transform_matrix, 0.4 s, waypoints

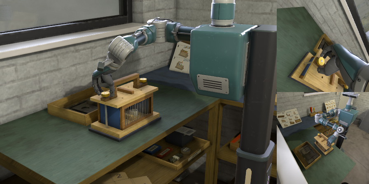R 481 83 1038, 0 -22 -98, 100 -4 1, 41, tips 13 17 125, 23 73 126, 6 73 126, -10 40 66, -21 39 60. Base. Camera -316 1100 1486, 50 -80 -33, -85 -53 -1
matrix: 0.038 0.999 0.000 0.481 0.976 -0.037 -0.217 0.083 -0.216 0.008 -0.976 1.038; gripper: 0.041; thumb: 0.013 0.017 0.125; index: 0.023 0.073 0.126; middle: 0.006 0.073 0.126; ring: -0.010 0.040 0.066; little: -0.021 0.039 0.060
base: 0.000 0.000 0.000

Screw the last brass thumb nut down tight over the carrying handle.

matrix: 0.039 0.999 -0.002 0.479 0.975 -0.039 -0.218 0.084 -0.218 0.006 -0.976 1.038; gripper: 0.038; thumb: 0.015 0.020 0.125; index: 0.023 0.072 0.126; little: -0.022 0.039 0.060
